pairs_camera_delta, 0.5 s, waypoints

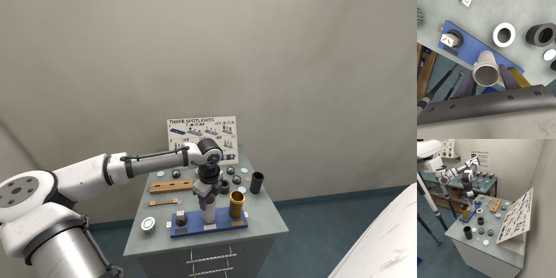R 0 229 518, 0 86 52, 61 -41 68, 55. Base. Camera 1485, 0 -86 -51

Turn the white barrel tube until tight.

rotation rx=+0.0 ry=+53.7 rz=+32.0 grip=-10 | base forward=+0 left=+1 turn_left=+0.0
